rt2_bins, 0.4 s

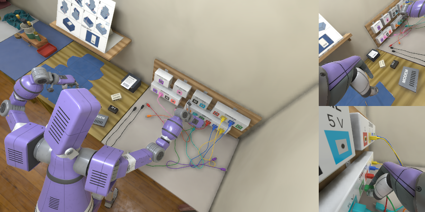R 600 -619 96, 50 -26 -83, -36 -93 8, 3, tips 15 34 125, 16 58 126, 6 45 62, -10 44 56. L 458 219 263, 0 -1 -100, -82 57 -1, 15, tips 15 -25 124, 15 -68 125, 6 -43 75, -10 -40 67. Base. Camera -61 -382 1251, 51 5 -86, 27 -96 10

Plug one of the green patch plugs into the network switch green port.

0 132 129 128 128 128 128 255 129 132 125 130 124 124 128 128 128 128 128 128 128 128 128 128 128 128 213 128 128 128 128 128 128 128 128 128 128 128 128 128 128 128
